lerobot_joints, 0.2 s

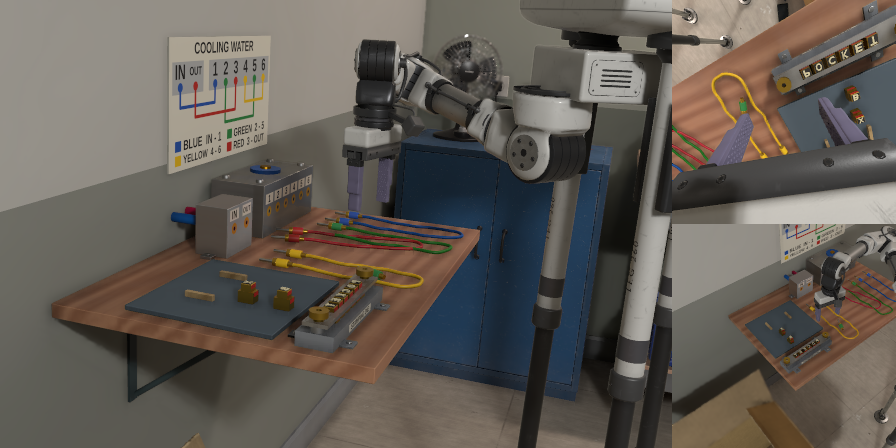R joints 65 102 -69 134 -66 96 116, 553 28 177, 0 0 -100, 68 73 0, 80. Torso joints 660. Base. Camera 847 1292 470, -18 -95 -25, -98 17 6
{"j1.pos": 65.2, "j2.pos": 102.3, "j3.pos": -68.9, "j4.pos": 134.3, "j5.pos": -66.2, "j6.pos": 95.9, "j7.pos": 115.6, "grip.pos": 73, "t1.pos": 660.1, "forward.pos": 0.0, "left.pos": 0.0, "turn_left.pos": 0.0}

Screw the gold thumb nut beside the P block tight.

{"done": true}
